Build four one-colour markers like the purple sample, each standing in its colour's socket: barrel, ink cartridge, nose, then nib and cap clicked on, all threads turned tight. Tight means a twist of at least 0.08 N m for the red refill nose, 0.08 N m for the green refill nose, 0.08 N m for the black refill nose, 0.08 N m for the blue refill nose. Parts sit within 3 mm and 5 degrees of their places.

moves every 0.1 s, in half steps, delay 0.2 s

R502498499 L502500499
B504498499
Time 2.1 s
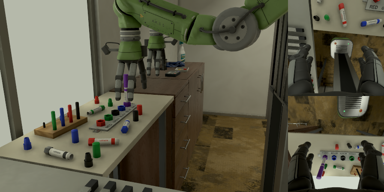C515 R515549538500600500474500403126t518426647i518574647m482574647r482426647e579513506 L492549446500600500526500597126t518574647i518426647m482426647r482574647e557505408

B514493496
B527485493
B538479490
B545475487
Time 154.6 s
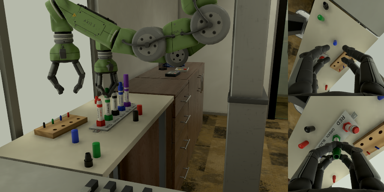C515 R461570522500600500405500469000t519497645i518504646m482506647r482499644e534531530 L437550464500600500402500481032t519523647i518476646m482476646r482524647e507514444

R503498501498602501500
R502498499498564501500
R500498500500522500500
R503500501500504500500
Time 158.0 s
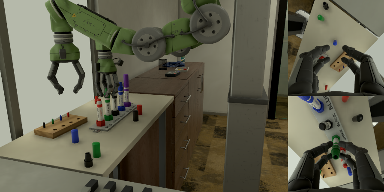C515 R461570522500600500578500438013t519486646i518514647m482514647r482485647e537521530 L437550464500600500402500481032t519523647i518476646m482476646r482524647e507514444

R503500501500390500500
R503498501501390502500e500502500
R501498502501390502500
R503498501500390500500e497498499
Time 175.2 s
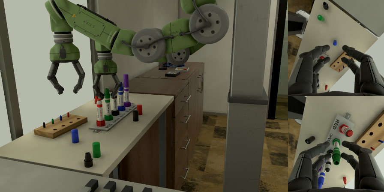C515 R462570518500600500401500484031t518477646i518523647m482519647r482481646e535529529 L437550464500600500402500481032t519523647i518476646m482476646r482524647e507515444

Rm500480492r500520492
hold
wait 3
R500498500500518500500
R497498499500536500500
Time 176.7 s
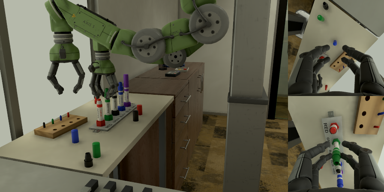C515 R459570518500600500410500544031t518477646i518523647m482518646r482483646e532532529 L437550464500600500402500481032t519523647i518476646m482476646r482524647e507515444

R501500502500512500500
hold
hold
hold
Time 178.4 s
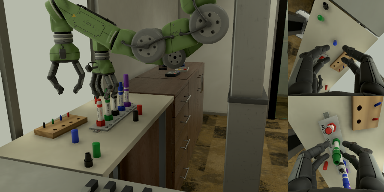C515 R459570518500600500417500555032t518476646i518524647m482527646r482473646e531533529 L437550464500600500402500481032t519523647i518476646m482476646r482524647e507515444

Rm500499500
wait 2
R503486501t500501500i500499500m500499500r500501500 L498496489
R503470501 L496494477
R503452501 L488496461
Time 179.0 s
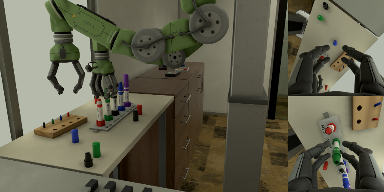C515 R459570518500600500417500555032t518476646i518524647m482525646r482476647e531533529 L437550463500600500402500481032t519523647i518476646m482476646r482524647e507515444

R503440501 L485500448
R499448510500498500500 L488500456500500500500
R494464525500492500500 L493500472
R487486552502474499500 L498500489
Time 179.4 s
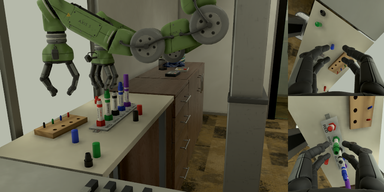C515 R458559519499600499417500555031t518477646i518523647m482524646r482476647e530526529 L434550454500600500402500481032t519523647i518476646m482476646r482524647e506515443

R478506581500454500500 L502500499
R473522600500436500500
R469534609500422500500
R469540612501414502500 L503498501
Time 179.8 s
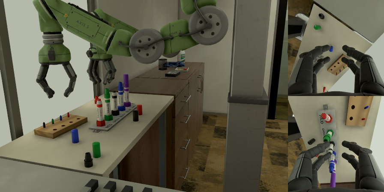C515 R454558532500600499405500532031t518477646i518523647m482524646r482476647e527521532 L433550452500600500402500481032t519523647i518476646m482476646r482524647e505515442

R469542612501412502500
R469544609501414502500
R468544607502414503500
R468546607502414503500
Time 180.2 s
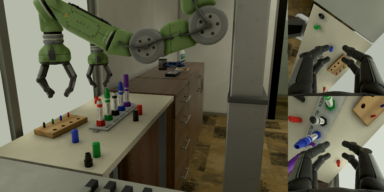C515 R447567557501600499405500469030t518477646i518523647m482524646r482476647e521521540 L433550452500600500402500481032t519523647i518476646m482476646r482524647e505515442

R470548606501416502500
R472546598501424502500
R476540584502436503500
R483532561504458502500
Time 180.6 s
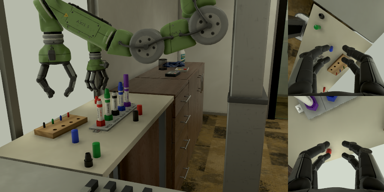C515 R440578580501600499443499418030t518477646i518523647m482524646r482476647e512519550 L433550452500600500402500481032t519523647i518476646m482476646r482524647e505515442

R489522539504480502500
R494514522502492503500
R498510508
R501506502
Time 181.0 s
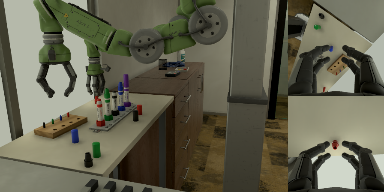C515 R436584593500600499467500406030t518477646i518523647m482524646r482476647e505515558 L433550452500600500402500481032t519523647i518476646m482476646r482524647e505515442

Re492474502
R502498499500500500500
hold
hold
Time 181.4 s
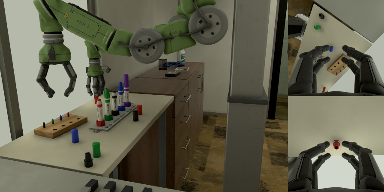C515 R436586593500600500467500406030t518477646i518523647m482524646r482476647e505515559 L433550452500600500402500481032t519523647i518476646m482476646r482524647e505515442

hold
hold
R501498497
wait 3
R502508499e494488501
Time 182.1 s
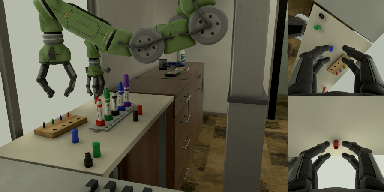C515 R435586593500600500467500406030t518477646i518523647m482524646r482476647e505515559 L433550452500600500402500481032t519523647i518476646m482476646r482524647e505515442

R502522499
R501534497
R501542497
R500532500
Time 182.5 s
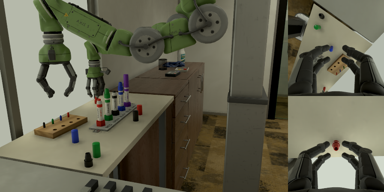C515 R436589593500600499467499406030t518477646i518523647m482524646r482476647e504514559 L433550452500600500402500481032t519523647i518476646m482476646r482524647e505515442

R502522499
R502512499
R503506498
hold
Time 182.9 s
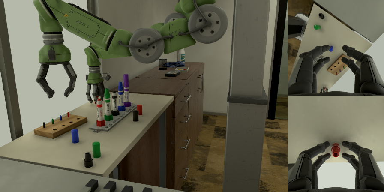C515 R435596593500600499467500406030t518477646i518523647m482524646r482476647e503515560 L433550452500600500402500481032t519523647i518476646m482476646r482524647e505515442

hold
hold
Rt500504500i500495500m500495500r500505500
hold
Rt500504500i500494500r500505500
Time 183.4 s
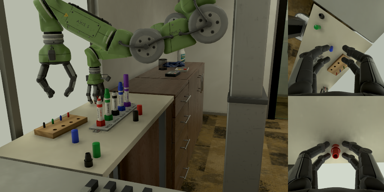C515 R435597593500600500467500406030t518477646i518523647m482524646r482476647e503516560 L433550452500600500402500481032t519523647i518476646m482476646r482524647e505515442

Rt500504500i500494500m500495500r500505500
Rt500504500i500494500m500495500r500505500
Rt500504500i500494500r500505500
Rt500504500i500494500m500495500r500506500
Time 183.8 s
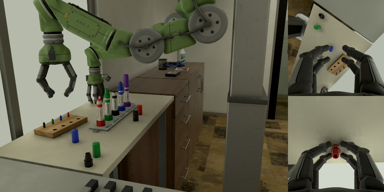C515 R435597593500600500467500406019t518482646i518517647m482519646r482482647e503516560 L433550452500600500402500481032t519523647i518476646m482476646r482524647e505515442

Rt500504500i500494500m500495500r500506500
Rt500504500i500494500m500495500r500506500
Rt500504500i500494499m500495500r500506499
Rt500504500m500495500r500506499
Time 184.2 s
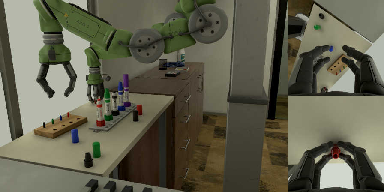C515 R435597593500600500467500406007t518487646i518510647m482513647r482489647e503516560 L433550452500600500402500481032t519523647i518476646m482476646r482524647e505515442

Rt500504500i500497500m500495500r500504500
Rt500504500m500495500
Rt500501500i500498499m500498499r500502499
Rt500506498i500491496m500491496r500509496
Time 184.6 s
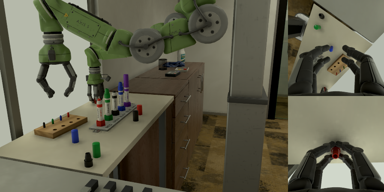C515 R435597593500600500467500406000t518491647i518506647m482508647r482494647e503516560 L433550452500600500402500481032t519523647i518476646m482476646r482524647e505515442

Rt500507497i500488495m500489495r500512495
Rt500506497i500491496m500491496r500510496
R502492499t500507497i500489495m500488495r500511495
R502478499i500489495r500512495
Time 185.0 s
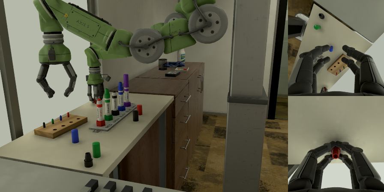C515 R435597593500600500467500406000t518493647i518505647m482507647r482495647e503516560 L433550452500600500402500481032t519523647i518476646m482476646r482524647e505515442

R503462486502496499500
R507452465502490499500t500508496i500488494m500487494r500512494
R507448438500470500500t500509495i500487493m500486493r500514493
R504444409500444500500t500510495i500485492m500484492r500515492
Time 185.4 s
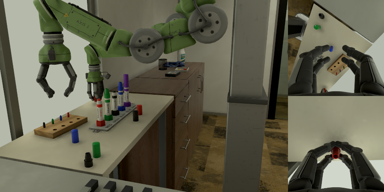C515 R435592592500600500468500405000t518493647i518505647m482507647r482495647e504515559 L433550452500600500402500481032t519523647i518476646m482476646r482524647e505515442

R503442391499426498500t500511495i500483492m500483492r500517492
R502442382499416498500i500483491m500482491r500517491
R504446381499412498500
R510448380499412498500
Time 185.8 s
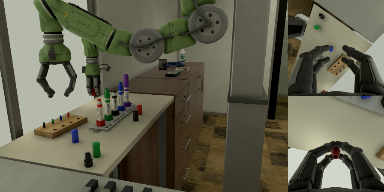C515 R436580574499600500505500400000t519493646i518504646m482506647r482496647e510516549 L434550452500600500402500481032t519523647i518476646m482476646r482524647e505515442

R520448381499412498500
R530450382499412498500
R540452383499412498500
R548456385499412498500
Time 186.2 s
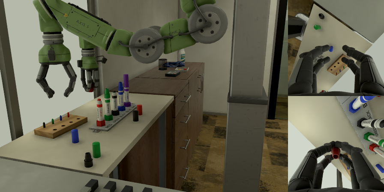C515 R438569548499600501565501424000t519493646i518504646m482506647r482496647e515512538 L433550452500600500402500481032t519523647i518476646m482476646r482524647e505515442

R553464389501414497500e535490465
R552474392501416497500e532502467
R545492403499432498500e524510474
R534514424499454498500e517514481
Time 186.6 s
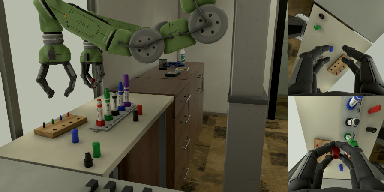C515 R448559523499600501598501480000t519493646i518504646m482506647r482496647e524509529 L433550452500600500402500481032t519523647i518476646m482476646r482524647e505515442

R521528450499474498500
R512534477497488499500
R505528492
R503518501
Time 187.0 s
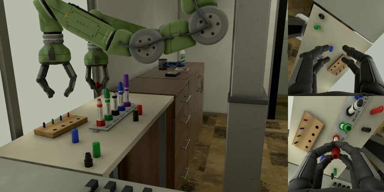C515 R455561506500600501598500517000t519493646i518504646m482506647r482496647e528512525 L433550452500600500402500481032t519523647i518476646m482476646r482524647e505515442

hold
R503502501
hold
hold
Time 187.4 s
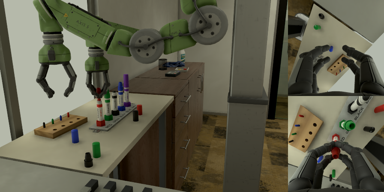C515 R455565505500600500598500519000t519493646i518504646m482506647r482496647e529514525 L433550452500600500402500481032t519523647i518476646m482476646r482524647e505515442

hold
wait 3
R502498503
hold
hold
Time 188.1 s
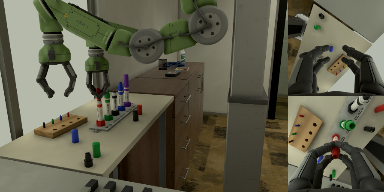C515 R455566505500600500598500519000t519493646i518504646m482506647r482496647e529515525 L433550452500600500402500481032t519523647i518476646m482476646r482524647e505515442

hold
R503506501e501494502
R504512502498500501500
R504514502
R504514502498500501500
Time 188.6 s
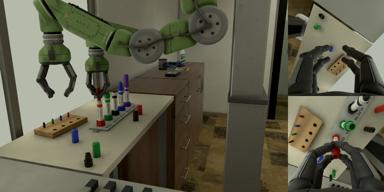C515 R455566505500600500598500519000t519493646i518504646m482506647r482496647e529514525 L433550452500600500402500481032t519523647i518476646m482476646r482524647e505515442

R501510502
hold
R503502501
Rt500510496i500486493m500485493r500515493
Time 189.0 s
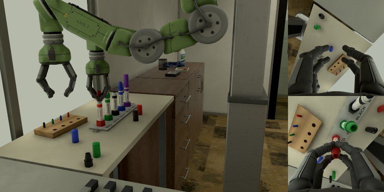C515 R455569506499600499598501519000t519493646i518504646m482506647r482496647e530515525 L433550452500600500402500481032t519523647i518476646m482476646r482524647e505515442

Rt500508496i500488494m500487494r500512494
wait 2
R503500501502546499500t500507497i500490495m500490495r500510495
R503500501502592499500t500505498i500492496m500491496r500508496
R502500499502608499500t500506498i500491496r500509496
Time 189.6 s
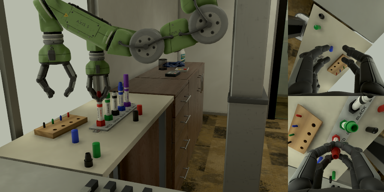C515 R455569506499600499598501519000t519493646i518504646m482506647r482495647e530515525 L433550452500600500402500481032t519523647i518476646m482476646r482524647e505515442

R502500499500610500500t500507497i500489495m500488495r500511495
R503500501500610500500t500509496i500488494m500487494r500513494
R501500502500610500500t500510495i500486493m500485493r500514493
R501500502500608500500t500511495i500485492m500483492r500516492
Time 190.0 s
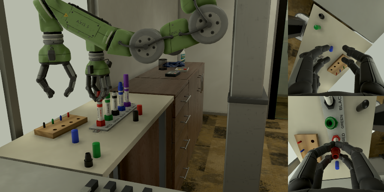C515 R455569506500600500584500446000t519493647i518504646m482507647r482495647e529519525 L433550452500600500402500481032t519523647i518476646m482476646r482524647e505515442

R503500501498608501500t500512494i500483491m500482491r500517491
R503500501501610502500
R503500501500610500500e496510498
R503500501498610501500
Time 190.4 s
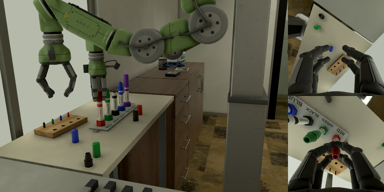C515 R455570506500600500517500401000t519493646i518504646m482507647r482496646e528523525 L433550452500600500402500481032t519523647i518476646m482476646r482524647e505515442

R501500502500610500500
R503498501500610500500
R503500501500610500500
R503500501500608500500
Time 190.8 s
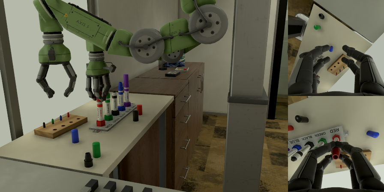C515 R455570506500600500438500422000t519493646i518504646m482507647r482496646e527526525 L433550452500600500402500481032t519523647i518476646m482476646r482524647e505515442

R503500501500608500500
R503500501501610502500
R503498501501602502500
R503500501498562501500
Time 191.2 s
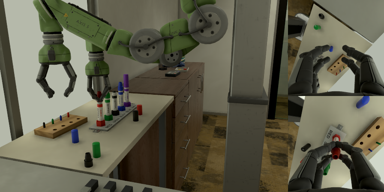C515 R455570506501600500400501493000t519493646i518504646m482507647r482496646e526530524 L433550452500600500402500481032t519523647i518476646m482476646r482524647e505515442

R501500502498522501500
hold
hold
Rt500511495
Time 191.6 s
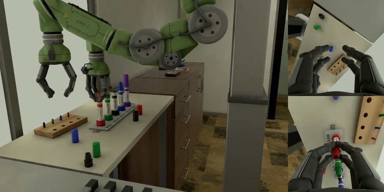C515 R455570506500600500409500541000t519493646i518504646m482507647r482496646e526533524 L433550452500600500402500481032t519523647i518476646m482476646r482524647e505515442

Rt500507496i500490494m500488494r500511494
Rt500499499i500501498m500499498r500499498
Rt500494500i500509500m500506500r500491500
Rt500494501i500510501m500507500r500491501
R503498501t500495501r500493501
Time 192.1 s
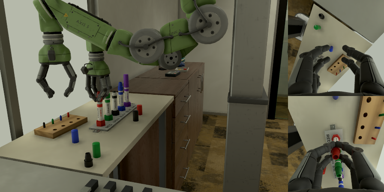C515 R455570506500600500409500541000t519492646i518505645m482507646r482494646e526533524 L433550452500600500402500481032t519523647i518476646m482476646r482524647e505515442

hold
hold
R503498501500492500500
R503498501500450500500
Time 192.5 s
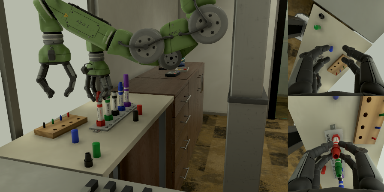C515 R455570506500600500409500541012t519486647i518514647m482514646r482487647e526533524 L433550452500600500402500481032t519523647i518476646m482476646r482524647e505515442

R503498501500406500500
R503500501502388499500
R503500501500384500500
R503500501500384500500
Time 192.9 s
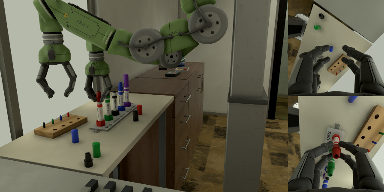C515 R455570506500600500400500495012t519486647i518514647m482514647r482486647e526531524 L433550452500600500402500481032t519523647i518476646m482476646r482524647e505515442

R501498502500384500500
R503498501500384500500
R503498501500382500500
R502498499500384500500
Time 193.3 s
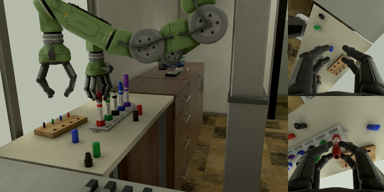C515 R455570506500600500441500419012t519486647i518514647m482514647r482486647e527528524 L433550452500600500402500481032t519523647i518476646m482476646r482524647e505515442

R503500501500384500500
R503500501500382500500
R503498501500384500500
R501498502500384500500
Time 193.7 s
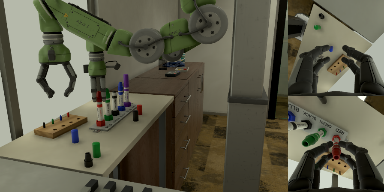C515 R455570506500600500526500403012t519486647i518514647m482514647r482486647e528525525 L433550452500600500402500481032t519523647i518476646m482476646r482524647e505515442

R503498501500384500500
R503498501500384500500
R502498499500384500500
R503500501500384500500
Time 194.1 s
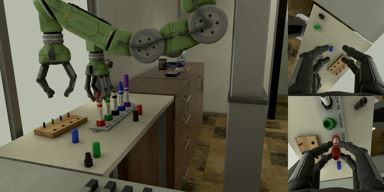C515 R455570506500600500591500459012t519486647i518514647m482514647r482486647e529521525 L433550452500600500402500481032t519523647i518476646m482476646r482524647e505515442

R503500501500384500500
R501498502501384502500
R503498501500382500500
R503500501500382500500
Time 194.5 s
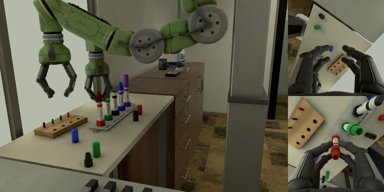C515 R455570506500600500589500545012t519486647i518514647m482514647r482486647e529517525 L433550452500600500402500481032t519523647i518476646m482476646r482524647e505515442

R503498501500384500500
R503498501500384500500e500492500
R503498501500384500500
R503500501500384500500e500494500
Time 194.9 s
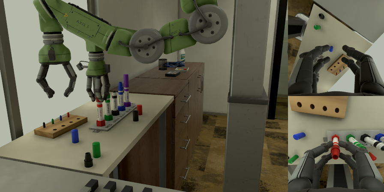C515 R455570506500600501521499598012t519486647i518514647m482514647r482486647e529513525 L433550452500600500402500481032t519523647i518476646m482476646r482524647e505515442

R503498501500392500500e498502501
R503500501500432500500
R503500501500476500500
hold
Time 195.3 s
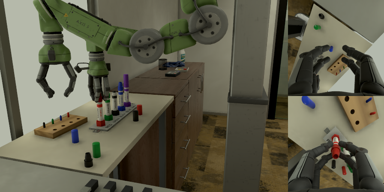C515 R455570506500600501444499583012t519486647i518514647m482514647r482486647e530513525 L433550452500600500402500481032t519523647i518476646m482476646r482524647e505515442

hold
Rt500503500i500497500m500497500r500503500
Rt500506500i500495500m500495500r500505500
Ri500495500r500505500
Rt500506500i500495500m500495500r500505500
Rt500505500i500495500m500495500r500505500
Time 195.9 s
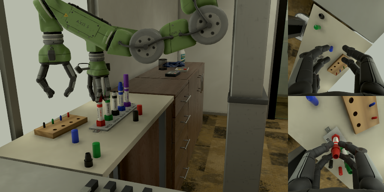C515 R455570506500600501440499580007t519489647i518512647m482512647r482488647e530513525 L433550452500600500402500481032t519523647i518476646m482476646r482524647e505515442

Ri500495500m500495500r500505500
Rt500509495i500487494m500488494r500512494
Rt500518490i500475486m500476486r500524486
Rt500524486i500467479m500468479r500532479
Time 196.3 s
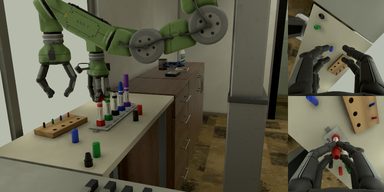C515 R455570506500600501440499580000t519495647i518507647m482506647r482494647e530513525 L433550452500600500402500481032t519523647i518476646m482476646r482524647e505515442

hold
R500498500500508500500t500522487
R501498502500550500500
R503498501498594501500
R503498501498612501500
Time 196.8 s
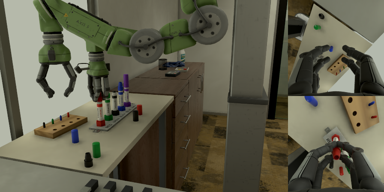C515 R455570506500600501446500584000t519496646i518506646m482505646r482495646e530513525 L433550452500600500402500481032t519523647i518476646m482476646r482524647e505515442

R503498501500616500500
R503498501500618500500
R503498501501618502500
R503498501501616502500
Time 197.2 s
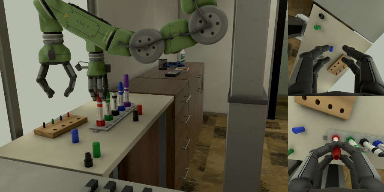C515 R455570506500600500527500596000t519496646i518506646m482505646r482495646e529517525 L433550452500600500402500481032t519523647i518476646m482476646r482524647e505515442

R503498501500616500500
R503498501500616500500
R503500501500618500500
R500500500500618500500
